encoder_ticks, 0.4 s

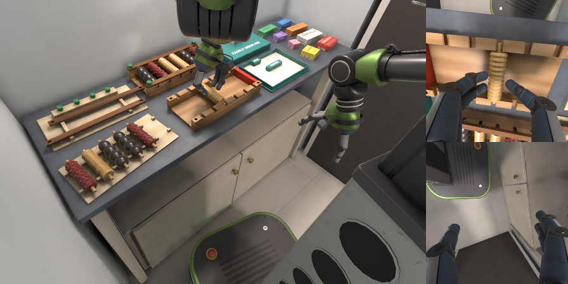R joints -6 -31 92 0 -89 0, 176 -212 804, 21 3 -98, 97 10 21, 126, tips 0 -75 146, 12 74 147, -12 74 147. L joints -32 15 59 -22 -101 -40, 452 27 867, 3 -10 -99, -30 95 -10, 30, tips 0 23 145, 12 -23 147, -12 -23 147. Torso joints 835. Base. Camera -121 314 1350, 57 -31 -76, -43 -90 5
1985,1692,3096,2049,1040,2044,126,0,-75,146,12,74,147,-12,74,147,1687,2220,2722,1801,900,1597,30,0,23,145,12,-23,147,-12,-23,147,835,0,0,2048

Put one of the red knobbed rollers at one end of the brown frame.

1985,1692,3096,2049,1040,2045,126,0,-75,146,12,74,147,-12,74,147,1762,2118,2904,1730,809,1502,30,0,24,145,12,-23,147,-12,-23,147,835,0,0,2048
